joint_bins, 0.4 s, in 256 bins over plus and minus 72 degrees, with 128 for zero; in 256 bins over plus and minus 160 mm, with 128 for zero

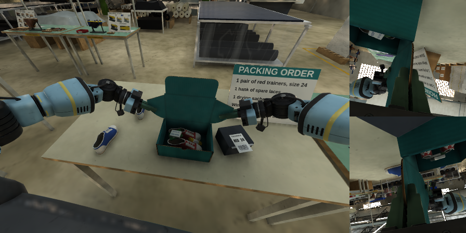R joints 113 39 -109 73 -16 47 90, 609 -118 154, 8 88 -47, -100 10 0, 2. L joints 104 49 -95 77 -28 51 95, 598 189 154, 14 -88 -46, 99 16 0, 2. Torso joints 432. Base. Camera 181 15 544, 70 13 -71, 18 -98 0

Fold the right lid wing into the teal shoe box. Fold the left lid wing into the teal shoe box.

142 139 110 169 123 67 154 0 145 141 101 169 107 68 172 0 128 128 128 128
